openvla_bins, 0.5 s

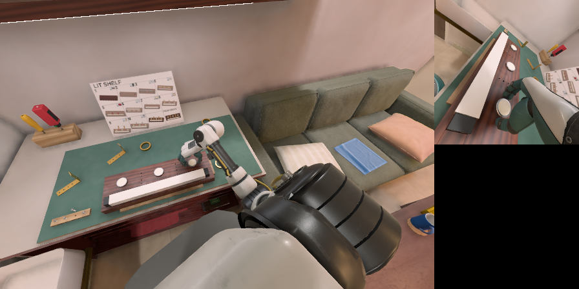R -122 85 752, -2 60 80, -99 10 -11, 51, tips 15 13 124, 24 79 126, 7 79 126, -10 42 59, -22 40 53. Base. Head -38 52. Camera 711, 0 -61 -79

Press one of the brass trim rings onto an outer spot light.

144 113 113 127 146 152 181 128 121 128 128 135 128 128 135 128 128 127 132 128 127 132 128 128 128 128 128
